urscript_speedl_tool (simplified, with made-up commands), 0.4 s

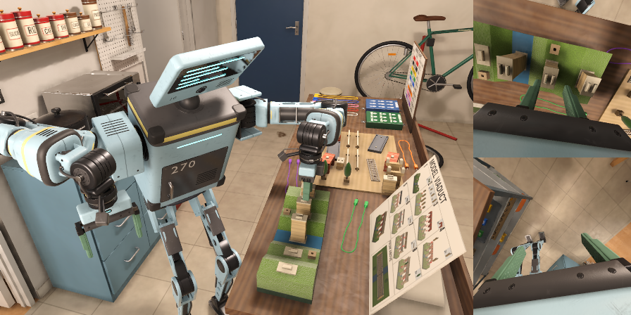R -325 573 642, 0 100 0, -84 0 -54, 110. L 202 653 935, -1 100 -1, 33 1 94, 44. Base. Camera 788, -2 48 88, 100 5 0

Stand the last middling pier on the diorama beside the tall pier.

right: speedl(in_tool([0.000, 0.000, 0.000, 0.00, 0.00, 0.00]), a=5)
right: rq_move(0)
left: speedl(in_tool([-0.079, 0.079, -0.043, -0.01, 0.00, -0.46]), a=5)
left: rq_move(106)
set_base([0.000, 0.000, 0.000])
